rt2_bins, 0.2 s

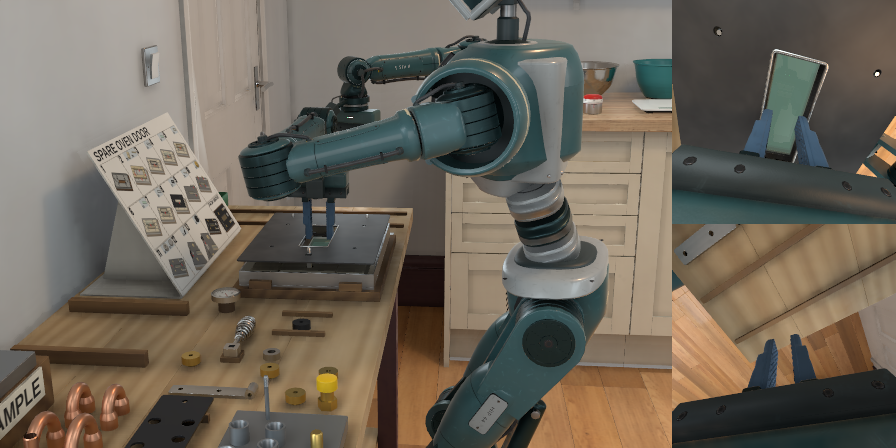R 424 -326 126, 0 -1 -100, 100 -7 0, 18. L 368 55 72, 1 0 -100, -98 -20 -1, 29. Base. Camera -225 1559 558, 33 -90 -28, -94 -34 -2

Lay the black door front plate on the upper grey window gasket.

0 128 128 128 128 128 128 213 128 128 124 128 128 128 143 128 128 128
